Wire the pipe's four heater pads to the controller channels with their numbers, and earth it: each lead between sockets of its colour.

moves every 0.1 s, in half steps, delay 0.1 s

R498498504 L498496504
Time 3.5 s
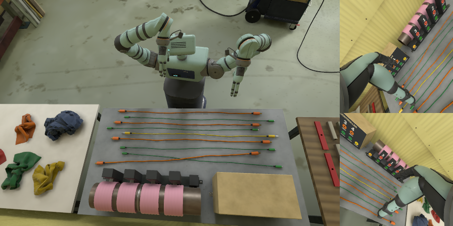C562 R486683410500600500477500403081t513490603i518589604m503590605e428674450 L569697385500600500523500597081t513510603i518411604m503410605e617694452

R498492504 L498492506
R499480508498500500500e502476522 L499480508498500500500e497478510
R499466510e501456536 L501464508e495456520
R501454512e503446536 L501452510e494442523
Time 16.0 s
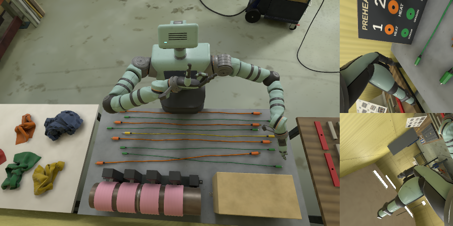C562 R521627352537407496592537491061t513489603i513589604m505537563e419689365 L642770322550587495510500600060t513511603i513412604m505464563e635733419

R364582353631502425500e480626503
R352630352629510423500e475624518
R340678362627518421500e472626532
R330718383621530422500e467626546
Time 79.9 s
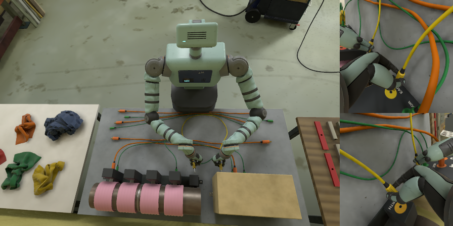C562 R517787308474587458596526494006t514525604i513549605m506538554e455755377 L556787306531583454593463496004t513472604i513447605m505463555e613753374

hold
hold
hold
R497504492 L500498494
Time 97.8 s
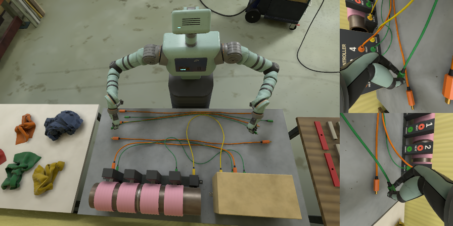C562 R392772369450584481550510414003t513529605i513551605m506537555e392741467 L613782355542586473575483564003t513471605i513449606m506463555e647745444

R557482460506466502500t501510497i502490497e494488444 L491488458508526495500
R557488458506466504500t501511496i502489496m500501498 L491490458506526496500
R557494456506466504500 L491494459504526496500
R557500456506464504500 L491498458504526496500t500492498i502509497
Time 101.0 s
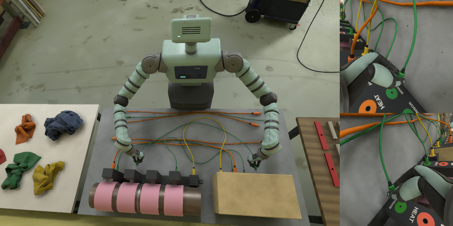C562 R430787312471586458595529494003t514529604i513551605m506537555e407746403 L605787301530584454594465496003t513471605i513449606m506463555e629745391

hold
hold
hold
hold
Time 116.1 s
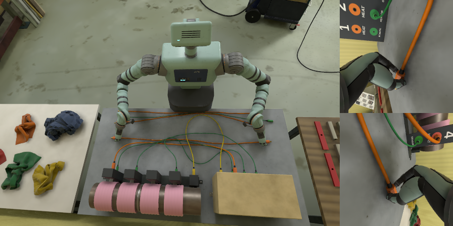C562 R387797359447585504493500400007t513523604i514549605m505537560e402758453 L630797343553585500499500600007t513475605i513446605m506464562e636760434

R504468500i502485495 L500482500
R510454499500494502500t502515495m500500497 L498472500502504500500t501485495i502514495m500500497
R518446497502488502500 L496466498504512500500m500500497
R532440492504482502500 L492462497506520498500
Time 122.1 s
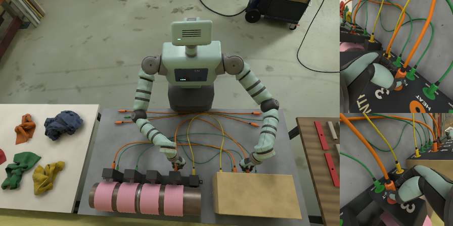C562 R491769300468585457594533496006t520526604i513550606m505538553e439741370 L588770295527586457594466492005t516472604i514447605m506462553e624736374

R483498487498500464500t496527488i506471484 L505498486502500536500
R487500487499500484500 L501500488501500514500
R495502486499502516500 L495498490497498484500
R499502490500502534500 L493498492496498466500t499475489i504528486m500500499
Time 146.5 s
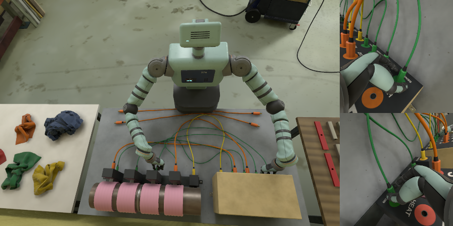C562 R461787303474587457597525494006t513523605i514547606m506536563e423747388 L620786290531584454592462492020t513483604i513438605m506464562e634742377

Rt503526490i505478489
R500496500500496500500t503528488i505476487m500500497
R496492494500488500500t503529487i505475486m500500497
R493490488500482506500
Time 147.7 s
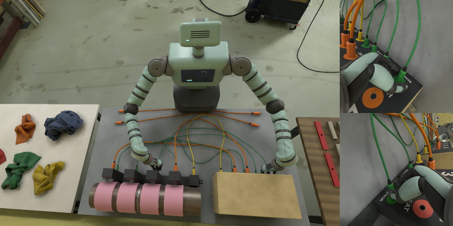C562 R460786302487588455599516503001t518529604i514548606m506537554e424747387 L620786290531583454592462492020t513483604i513438605m506464562e634742377

R503500490502500536500
R501500490500500528500
R497498490498500500500t494524489i505471484
R491498493499500480500t498525488i505472484
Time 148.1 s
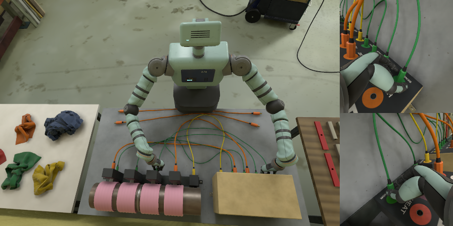C562 R461786301470585456594535503002t519529604i514548605m506538553e426744384 L621786290531583454592462492020t513483604i513438605m506464562e634742377

R492498499497500484500
R496498502498500494500
R498500502
hold
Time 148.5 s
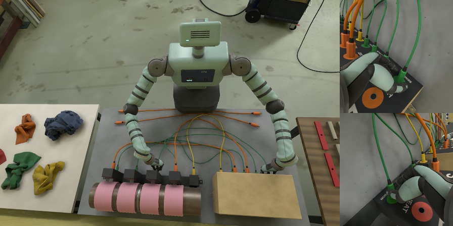C562 R461786302478587455597526503002t519529604i514548605m506538553e424745386 L620786290531584454592462492020t513483604i513438605m506464562e634742377

hold
R494494494500490500500
R491492489500480502500
R495494488501484516500
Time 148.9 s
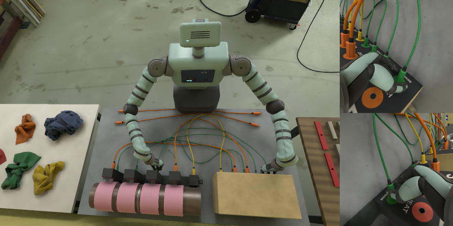C562 R460786302480587455596526506001t519529603i514548605m506538553e424745386 L621786290531584454592462492020t513483604i513438605m506464562e634742377

R499498488500494526500
R495498488498500506500
R491496491499500478500t495524489
R487498493498500464500
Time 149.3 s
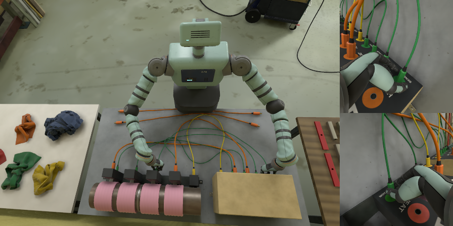C562 R460786301475585454593534513001t521530603i514548606m506538553e426743383 L621786290530584454592462492020t513483604i513438605m506464562e634742377

R488498495496500468500
R494498494498500494500
R500498494499502522500
R504498494500502536500
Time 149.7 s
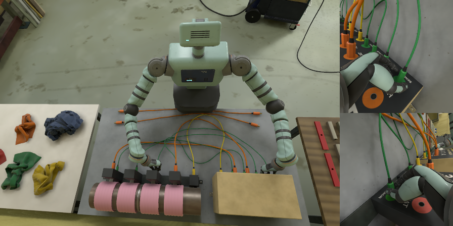C562 R460786300491588453598517514000t520530603i514549606m506538553e425745385 L620786290531583454592462492020t513483604i513438605m506464562e634742377

R503498492500500534500
R499498492500500506500
R494496494499500480500 L498498500
R492498501497502482500
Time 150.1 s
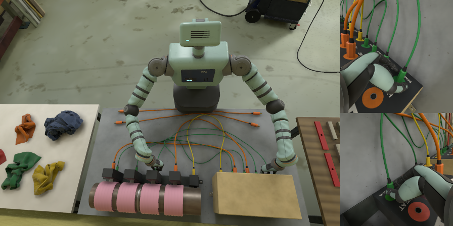C562 R460786300476585454593534514001t521529603i514548605m506538553e426743383 L620786290531583454592462492020t513483604i513438605m506464562e634742377

R496498504
R498498504500500498500
hold
hold
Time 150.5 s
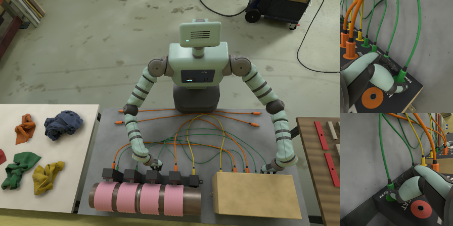C562 R460786301483587454596526513001t519529603i513548605m506538553e425744385 L620786290531584454592462492020t513483604i513438605m506464562e634742377

Rt496519492i504478489 Lt500503500i500497500
R498496504t498506498i501492497 L498496504
R498488506t500499500i500501500 L499490508
R497478510i500501500 L501484512
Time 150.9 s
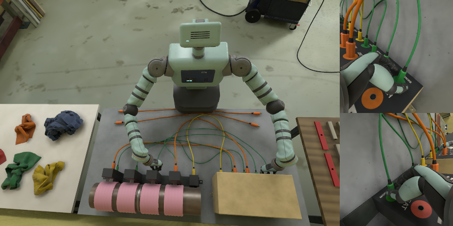C562 R460786301483587454596526513002t518528604i513549606m506538553e424744385 L620786290531584454592462492023t513485604i513436605m506464562e634742377

R493466520498504500500t501498500i500501500 L503478520500498500500
R490462531496510500500t501497500i500501499e475498522 L504476528498494502500
R484464535494518498500t499494501i500506500m500500502 L504476532496486504500
R480466537492524499500t496488501i499512500m500499504 L504478534494482504500
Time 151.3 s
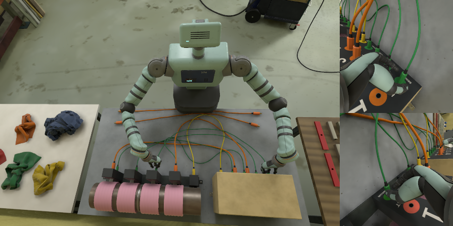C562 R458779305480586453596526507005t519526604i513551605m506538553e420743388 L621782294532583455593463496024t513486604i513435605m506464562e638742381

R477468544492530497500t495488501i500513500m500499503 L507480538494478504500
R471472548490534495500t495491500m500499506 L511480541494476506500
R465474550490536495500i500504500m500500505 L511484545494476506500
R463478553490534497500m500500505 L511486547494476506500
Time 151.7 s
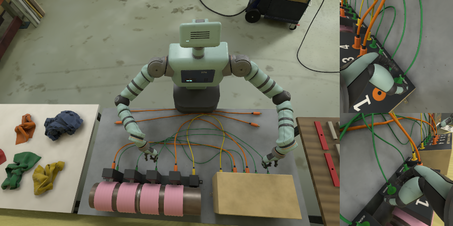C562 R452773315471583452596523482023t514515604i513564605m506536558e411742400 L623778303536583457593466514024t513486604i513435605m506464562e646742391

R463482553490534497500 L511488547494476506500
R461486551492536495500e474498562 L511488545492476507500
R461488551492536495500e480500561 L513490545492474507500
R459490551492536495500t499500500 L513494547494474506500
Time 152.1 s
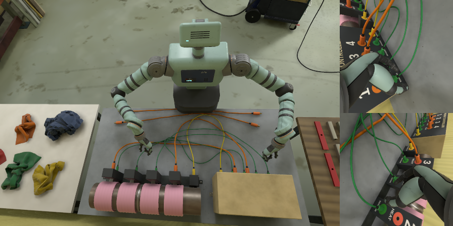C562 R443769326461581455588517455024t513514604i513564605m506536562e403740414 L626776313540582460590472533024t513486604i513435605m506464562e652741403

R457494551492536495500 L513494547494476506500e513504551
R457496551494536494500 L513496547494476504500
R459498551494536494500 L513498547494474504500
R457500551494536494500 L513498547494474506500
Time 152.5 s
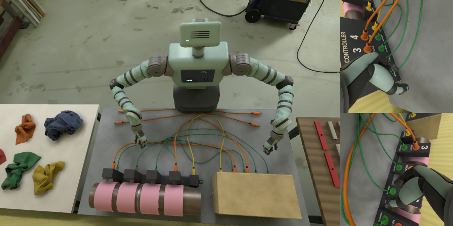C562 R434768338454580462572510432024t513514604i513564605m506536562e399739429 L629775323544582464583478551024t513486604i513435605m506464562e656741415

R457504551496536494500e502510558 L513500547492476507500
R455506549496536496500e508516556 L513504547492476507500
R455508549496536496500 L513506547494474504500
R457512549498536496500 L513508547494474504500
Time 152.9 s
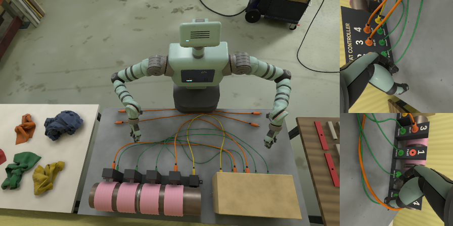C562 R424770349448581472552504414024t513514604i513564605m506536562e399741442 L632776334546583468572485567024t513486604i513435605m506464562e657742427

R457518547498538494500 L513510547494474506500
R459522547498538494500 L515512545494474506500
R459528545500538496500 L515516543492474505500
R463534541500536498500 L513520541492474505500
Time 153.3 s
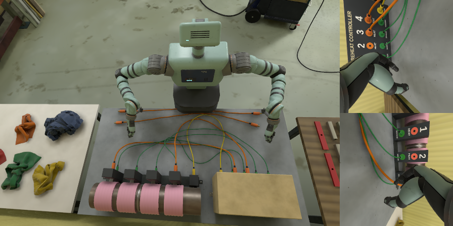C562 R415774360446583486525500403024t513514604i513564605m506536562e403745454 L635779344548584474558492581024t513486604i513435605m506464562e654746439

R468540532500534498500 L510524535494474504500
R476544524500534496500 L508528528494476504500e460542537
R485542515500530498500 L505530518496480504500e462540527
R492536507500522498500 L503526510496484504500
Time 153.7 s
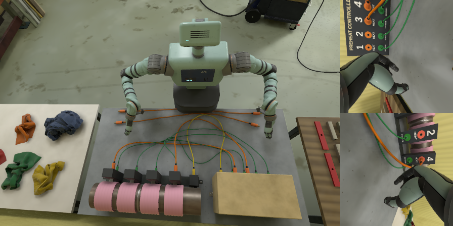C562 R408784367447585500499500400024t513514604i513564605m506536562e409752460 L637785351549584479542498591024t513486604i513435605m506464562e647754450

R498522502500512500500 L500516504
hold
hold
hold
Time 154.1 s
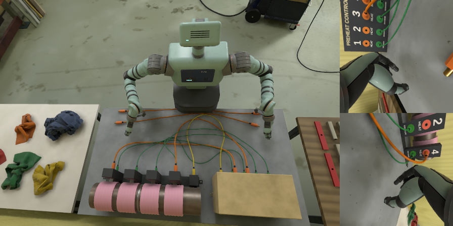C562 R407788367447585504491499400024t513514604i513564605m506536562e413757459 L637789352549585480537500593024t513486604i513435605m506464562e643759452

hold
hold
L504496500
R500496498
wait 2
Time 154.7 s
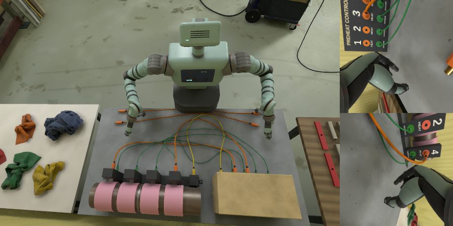C562 R408788367447585504492499400024t513514604i513564605m506536562e413757459 L638788352549585480537500593024t513486604i513435605m506464562e643758452

R500498502
L500498500
B494494500
B483483500
R494498506500500498500 B473472500
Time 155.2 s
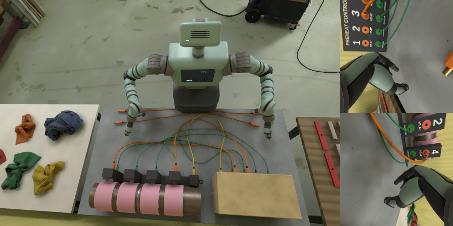C562 R407788368446584505492500400024t513514604i513564605m506536562e412757460 L637790353549585481537500593024t513486604i513435605m506464562e642758453

B466466500
B465466500
B469470500
B478478500
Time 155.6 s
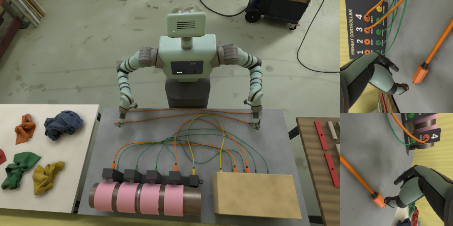C562 R391788386448585504492499400024t513514604i513564605m506536562e399757475 L622787371550584480537500593024t513486604i513435605m506464562e630758468

B490489500
hold
hold
hold
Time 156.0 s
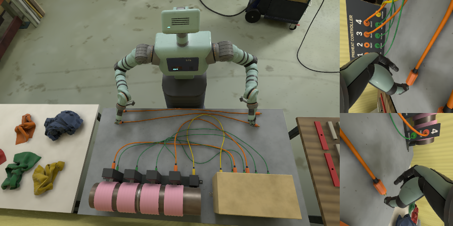C562 R388788389447585504492500400024t513514604i513564605m506536562e394758480 L619789373549585480537500593024t513486604i513435605m506464562e624758473

hold
hold
hold
hold
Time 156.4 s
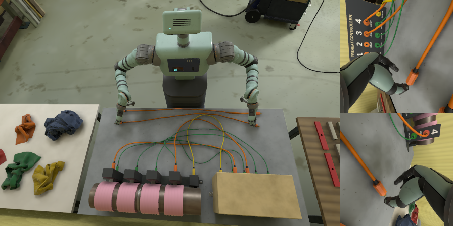C562 R388788389447585504492500400024t513514604i513564605m506536562e394757480 L619788374549585480537500593024t513486604i513435605m506464562e624758473

hold
hold
R506512502500490500500t500501500i500498500 L502514502500502500500t500498500i500502500
R510526503500482500500t500505500i500495500 L500526506500504500500t500495500i500505500
